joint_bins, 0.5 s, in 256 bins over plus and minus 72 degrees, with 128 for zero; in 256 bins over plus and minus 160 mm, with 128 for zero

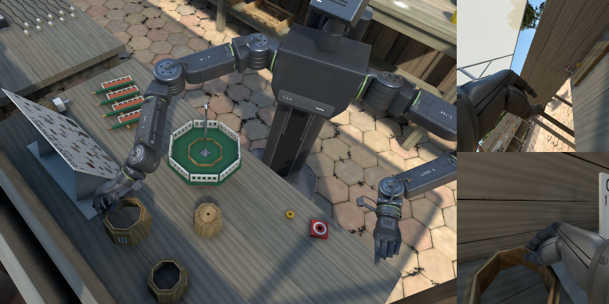R joints 79 52 -90 71 32 -51 119, 709 -421 127, 56 15 -82, 43 -89 13, 5, tips 13 30 105, 18 48 106, 2 48 105, -10 47 102, -24 43 92. L joints 97 79 -125 127 -26 -54 95, 537 325 168, 72 22 -66, -70 23 -68, 8, tips 12 -25 104, 13 -54 106, 5 -37 62, -8 -34 56, -18 -33 50. Torso joints 633. Base. Camera 950 -10 972, -57 -17 -80, -38 92 8

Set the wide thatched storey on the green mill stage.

142 149 130 162 162 140 82 0 128 128 128 128 128 128 128 128 128 128 128 128 128 128 128 128 128 128 128 128 128 128 23 128 128 128 128 128 128 128 128 128 128 128 128 128 128 128 127 128 128 128
